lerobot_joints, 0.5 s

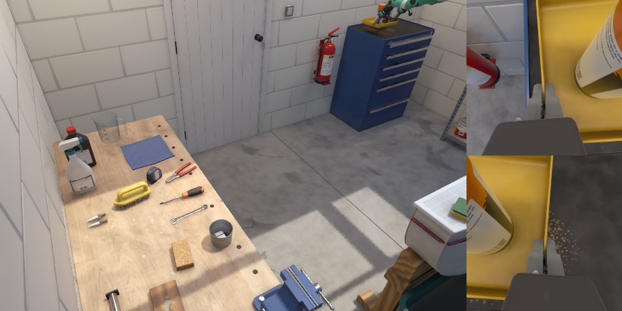R joints -8 57 26 -6 -52 10, 624 -132 168, 53 0 -85, 0 -100 0, 2. L joints -8 57 25 -6 -51 10, 624 125 168, 53 0 -85, 0 -100 0, 2. Torso joints 458. Base. Camera -1352 2758 1038, 68 -40 -62, -50 -86 0
{"right_j1.pos": -8.0, "right_j2.pos": 56.8, "right_j3.pos": 26.4, "right_j4.pos": -5.5, "right_j5.pos": -51.7, "right_j6.pos": 10.3, "right_grip.pos": 3, "left_j1.pos": -8.4, "left_j2.pos": 57.3, "left_j3.pos": 25.3, "left_j4.pos": -5.6, "left_j5.pos": -51.2, "left_j6.pos": 10.5, "left_grip.pos": 3, "t1.pos": 458.2, "forward.pos": 0.0, "left.pos": 0.0, "turn_left.pos": 0.0}

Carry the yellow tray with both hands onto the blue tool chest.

{"right_j1.pos": -8.0, "right_j2.pos": 57.0, "right_j3.pos": 26.0, "right_j4.pos": -5.6, "right_j5.pos": -51.3, "right_j6.pos": 10.3, "right_grip.pos": 1, "left_j1.pos": -8.4, "left_j2.pos": 57.7, "left_j3.pos": 24.7, "left_j4.pos": -5.9, "left_j5.pos": -50.7, "left_j6.pos": 10.9, "left_grip.pos": 0, "t1.pos": 458.4, "forward.pos": 0.4, "left.pos": -56.7, "turn_left.pos": -1.9}
